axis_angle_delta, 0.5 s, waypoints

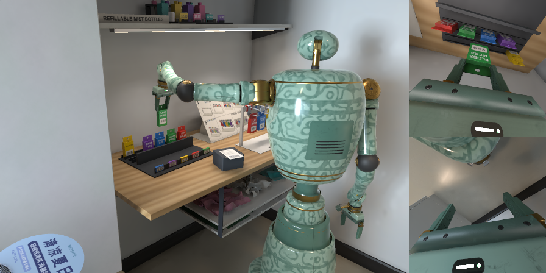R 87 -311 468, 0 0 -100, 98 18 0, 110. L 403 677 1073, 14 13 -98, -65 76 0, 54. Base. Camera -1296 612 1500, 94 -9 -33, -10 -100 1

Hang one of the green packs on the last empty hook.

right position: 0.0 0.0 0.0
left position: -2.0 -11.5 1.9; rotation: -0.59 0.81 -0.04 1.2; gripper: 4.5
base: 0.0 0.1 0.0
